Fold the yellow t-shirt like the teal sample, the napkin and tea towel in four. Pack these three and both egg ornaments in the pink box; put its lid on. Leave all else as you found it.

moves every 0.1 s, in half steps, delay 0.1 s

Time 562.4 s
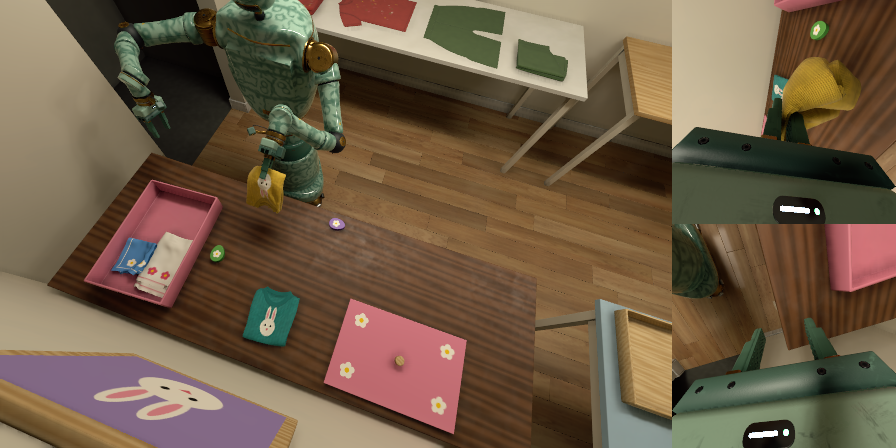C565 R331735463503597478467480408055e303688543 L444714394471550418516587547008e508737458

hold
hold
hold
hold
hold
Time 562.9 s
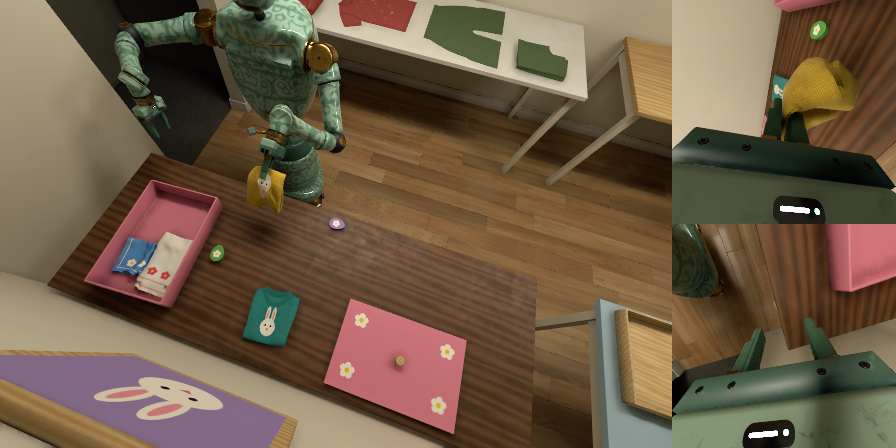C565 R331735463503597478467480408055e303688543 L444714394471550418516587547008e508737458

hold
hold
hold
hold
hold
B502500500
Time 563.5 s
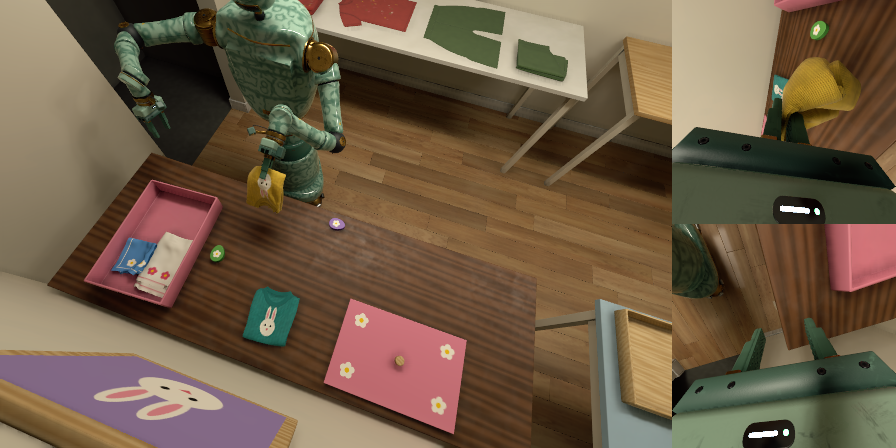C565 R331735463503597478467480408055e303688543 L444714394471550418516587547008e508737458

B504500499
B507500499
B511500498
B514500498
B516500497
